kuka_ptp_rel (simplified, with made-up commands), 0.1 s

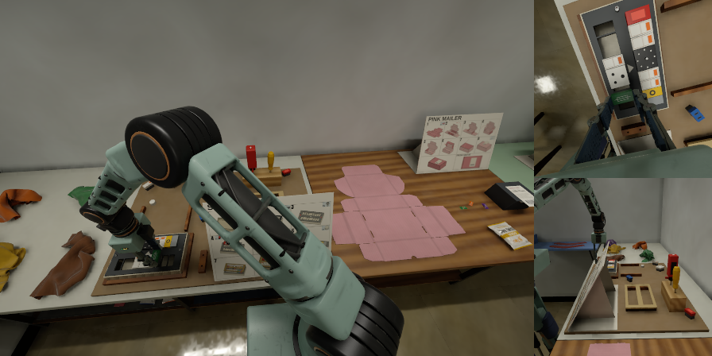R joints -48 52 19 86 -22 46 -15, 307 489 111, 0 -1 -100, 100 1 0, 43. Torso joints 423. Base. Camera 0 129 780, 69 -5 -73, -8 -100 0

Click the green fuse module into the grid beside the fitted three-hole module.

PTP_REL {A1 0.00, A2 0.07, A3 0.00, A4 -0.11, A5 0.01, A6 0.05, A7 -0.03}
GRIP(34.4)
